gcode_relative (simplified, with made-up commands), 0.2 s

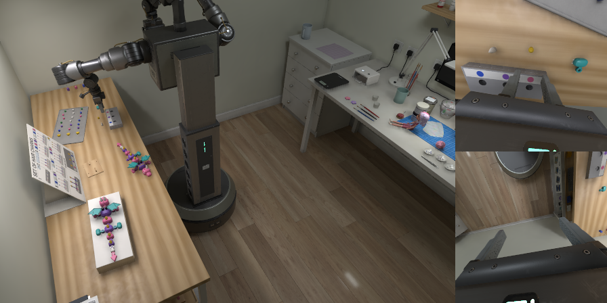R 455 34 417, 0 0 -100, 0 100 0, 110. L 386 468 64, -1 -6 -100, 99 -16 0, 43. Base. Camera -1542 542 1299, 65 -33 -68, -46 -89 0

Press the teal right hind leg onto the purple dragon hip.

T2 G91 G1 X47.6 Y8.0 Z-6.7 A1.5 B-0.3 C4.4 S42.6
